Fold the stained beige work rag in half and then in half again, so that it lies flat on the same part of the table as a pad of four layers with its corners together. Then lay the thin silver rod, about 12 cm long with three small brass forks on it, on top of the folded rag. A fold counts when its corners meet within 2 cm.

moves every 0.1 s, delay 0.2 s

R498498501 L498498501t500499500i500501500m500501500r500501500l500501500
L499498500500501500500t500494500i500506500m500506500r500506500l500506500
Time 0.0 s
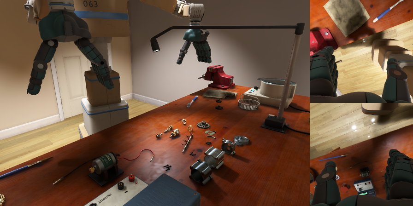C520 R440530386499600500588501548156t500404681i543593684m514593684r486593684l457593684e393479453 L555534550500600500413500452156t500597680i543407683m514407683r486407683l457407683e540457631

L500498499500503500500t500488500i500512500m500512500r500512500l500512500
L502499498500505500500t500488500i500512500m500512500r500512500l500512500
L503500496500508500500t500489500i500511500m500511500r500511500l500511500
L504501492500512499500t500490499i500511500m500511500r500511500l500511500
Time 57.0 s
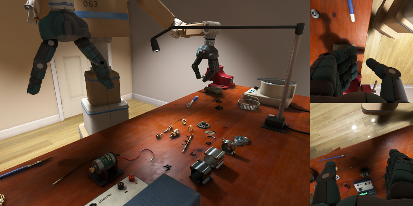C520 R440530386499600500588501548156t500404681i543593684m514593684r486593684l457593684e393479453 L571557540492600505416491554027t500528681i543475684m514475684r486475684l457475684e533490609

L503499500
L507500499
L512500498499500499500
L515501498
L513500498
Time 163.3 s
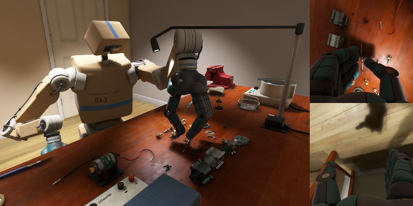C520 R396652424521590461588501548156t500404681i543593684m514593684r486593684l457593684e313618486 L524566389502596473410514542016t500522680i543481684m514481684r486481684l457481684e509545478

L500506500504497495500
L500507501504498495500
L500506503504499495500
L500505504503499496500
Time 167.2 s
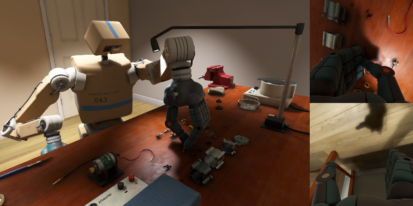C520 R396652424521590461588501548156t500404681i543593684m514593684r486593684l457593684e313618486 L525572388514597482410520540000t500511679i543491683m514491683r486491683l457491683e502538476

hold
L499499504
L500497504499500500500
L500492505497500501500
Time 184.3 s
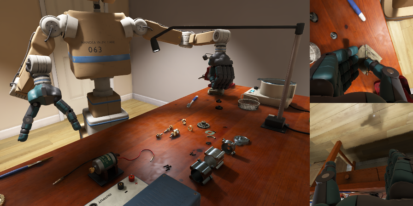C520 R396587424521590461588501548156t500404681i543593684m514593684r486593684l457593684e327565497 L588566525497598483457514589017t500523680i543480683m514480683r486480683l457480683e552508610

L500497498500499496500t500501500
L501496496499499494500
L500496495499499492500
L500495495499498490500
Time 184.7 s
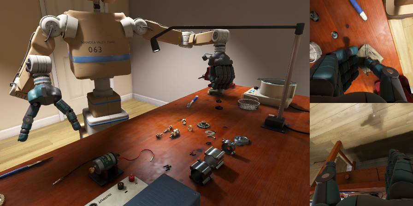C520 R396587424521590461588501548156t500404681i543593684m514593684r486593684l457593684e327565497 L588566523502598482457517589018t500524681i543480683m514480683r486480683l457480683e552508610

L499496495500497488500
L499496497501497487500t500501499
L498497498502497487500
L497497500503497486500t500500499
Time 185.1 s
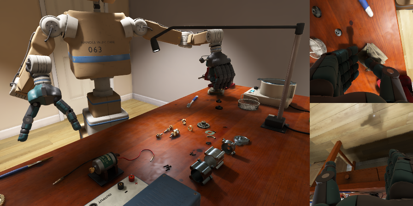C520 R396587424521590461588501548156t500404681i543593684m514593684r486593684l457593684e327565497 L589565521520596483457524587018t500524681i543480683m514480683r486480683l457480683e551509611

L496498500503496486500t500499500
L496498501503496487500
L497498500503497488500
L498498500502498490500
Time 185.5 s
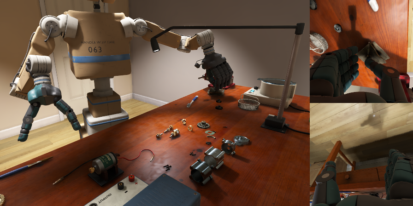C520 R396587424521590461588501548156t500404681i543593684m514593684r486593684l457593684e327565497 L588564521538592488457529586018t500524680i543480683m514480683r486480683l457480683e550516610

L498498500502498493500
L498498501501498495500
L498498501501499497500
hold
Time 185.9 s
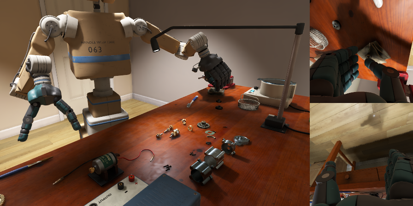C520 R396587424521590461588501548156t500404681i543593684m514593684r486593684l457593684e327565497 L588564521550586492458532585018t500523680i543480683m514480683r486480683l457480683e547527606

hold
hold
L499497501
L499496501
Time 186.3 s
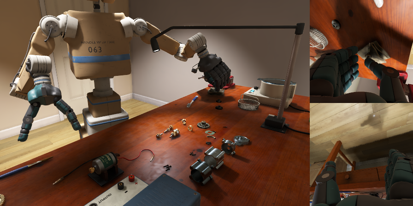C520 R396587424521590461588501548156t500404681i543593684m514593684r486593684l457593684e327565497 L588564521552585494458532585018t500523680i543480683m514480683r486480683l457480683e546529605

L499493501499500500500
L499491501499501501500
L499488502498501502500
L499487502498501503500
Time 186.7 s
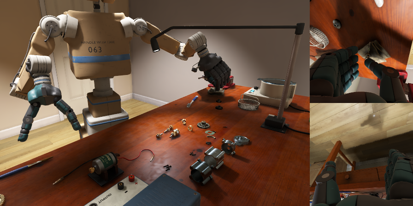C520 R396587424521590461588501548156t500404681i543593684m514593684r486593684l457593684e327565497 L588562521551585493458532585018t500523680i543480683m514480683r486480683l457480683e547526606

L499486503498502504500
L499487502498502504500
L498490502498501503500
L498493502499501502500
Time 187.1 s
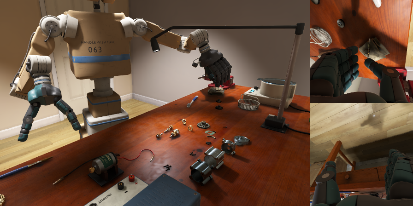C520 R396587424521590461588501548156t500404681i543593684m514593684r486593684l457593684e327566497 L588558522547587489459533585018t500523680i543480683m514480683r486480683l457480683e550517609

L499495502
L499497501499500501500
hold
L499497501500500500500
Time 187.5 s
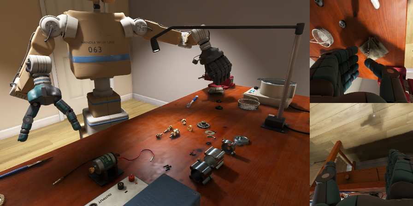C520 R396587424521590461588501548156t500404681i543593684m514593684r486593684l457593684e327565497 L588556522545589488459533585018t500523680i543480683m514480683r486480683l457480683e551509612

hold
Lt500503500i500497500m500497500r500497500l500497500
L500497502500501501500t500509500i500491500m500491500r500491500l500491500
L501494503500503502500t500514500i500486500m500486500r500486500l500486500
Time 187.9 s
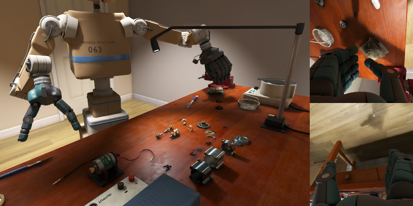C520 R396587424521590461588501548156t500404681i543593684m514593684r486593684l457593684e327565497 L588556522544589487459533585018t500523680i543479683m514479683r486479683l457479683e551508612

L503491505500505504500t500518500i500483500m500483500r500483500l500483500
L506489506501508506500t500516500i500486500m500486500r500486500l500486500
L508486508501510509500t500511500
L510482509501512511500
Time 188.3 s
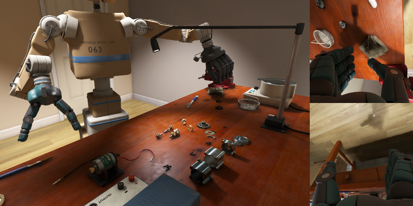C520 R396587424521590461588501548156t500404681i543593684m514593684r486593684l457593684e327565497 L589554523539591486462530588045t500536680i543465684m514465684r486465684l457465684e552501614

L511480510501513511500
L511480509500513511500
L511481510500513512500
L510482510501513512500
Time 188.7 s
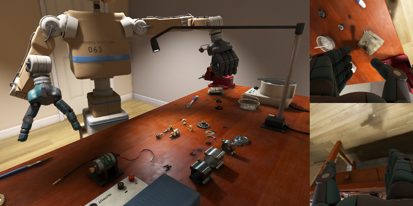C520 R396587424521590461588501548156t500404681i543593684m514593684r486593684l457593684e327565497 L594547526521596482475523594059t500543680i543459684m514459684r486459684l457459684e551481616

L509483509501513511500
L508484508502513511500
L505486507502511509500
L503490505501509507500
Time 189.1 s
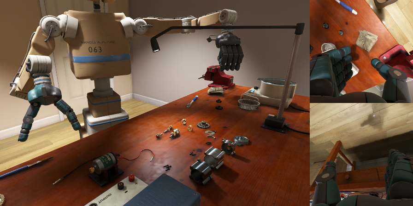C520 R396587424521590461588501548156t500404681i543593684m514593684r486593684l457593684e327565497 L599540530499598480491520598059t500544680i543459684m514459684r486459684l457459684e553485612

L502492505501506505500
L500495503502504503500
L499497502
hold
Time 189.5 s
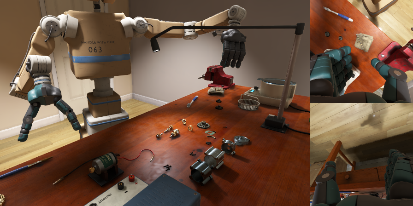C520 R396587424521590461588501548156t500404681i543593684m514593684r486593684l457593684e327565497 L601536532486597482501518598059t500544680i543459684m514459684r486459684l457459684e556493604

hold
hold
hold
hold
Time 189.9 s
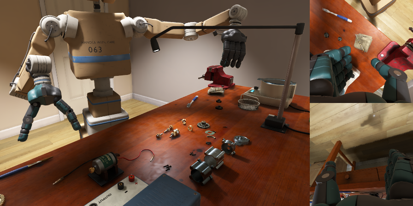C520 R396587424521590461588501548156t500404681i543593684m514593684r486593684l457593684e327565497 L601536532486598483502517599059t500544680i543459684m514459684r486459684l457459684e557495602

hold
hold
hold
hold
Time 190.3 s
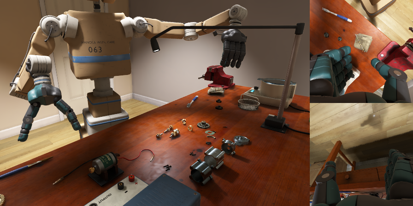C520 R396587424521590461588501548156t500404681i543593684m514593684r486593684l457593684e327565497 L601536532486598483502517599059t500544680i543459684m514459684r486459684l457459684e557495602

done
